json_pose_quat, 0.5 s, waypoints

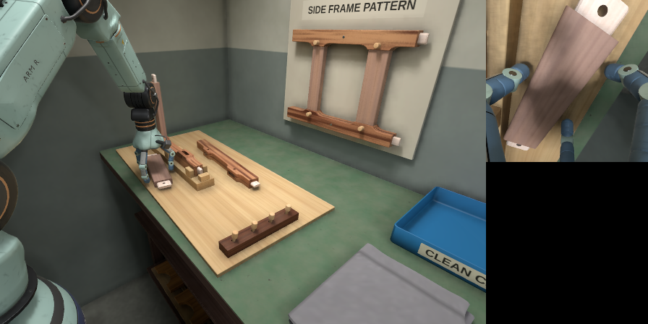R 398 317 34, 0 0 -100, -94 35 0, 98, tips 0 -57 147, 49 28 146, -49 29 146. Base. Camera 24 -461 467, 64 62 -45, 69 -72 -1
{"arm": {"position": [0.398, 0.317, 0.034], "rotation": [0.000, -0.571, 0.821, -0.001], "gripper": 0.098, "thumb": [0.000, -0.057, 0.147], "index": [0.049, 0.028, 0.146], "middle": [-0.049, 0.029, 0.146]}, "base": [0.000, 0.000, 0.000]}

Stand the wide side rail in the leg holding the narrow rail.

{"arm": {"position": [0.398, 0.317, 0.033], "gripper": 0.063, "thumb": [0.000, -0.038, 0.147], "index": [0.036, 0.021, 0.147], "middle": [-0.036, 0.021, 0.147]}}
